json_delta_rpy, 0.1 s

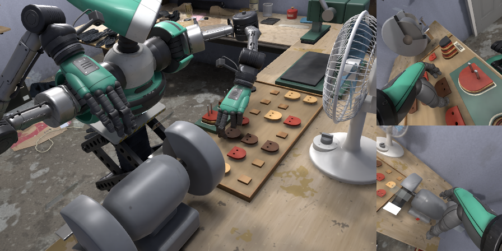R 420 -347 290, -1 0 -100, 100 0 -1, 96, tips 15 -12 123, 21 106 124, 4 106 125, -13 107 122, -28 104 102. L 458 31 40, 0 -2 -100, 0 100 -2, 65, tips 15 -7 125, 24 -88 126, 6 -86 126, -10 -40 66, -21 -39 59. Base. Camera 919 -663 637, -56 61 -57, 78 62 -11

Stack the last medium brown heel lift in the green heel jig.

{"left": {"position": {"x": -0.2, "y": 0.4, "z": -3.6}, "grip": 0.61, "thumb": {"thumb_x": 0.0, "thumb_y": -1.5, "thumb_z": 0.0}, "index": {"index_x": 0.0, "index_y": 1.3, "index_z": 0.0}, "middle": {"middle_x": 0.0, "middle_y": 1.8, "middle_z": 0.0}}}
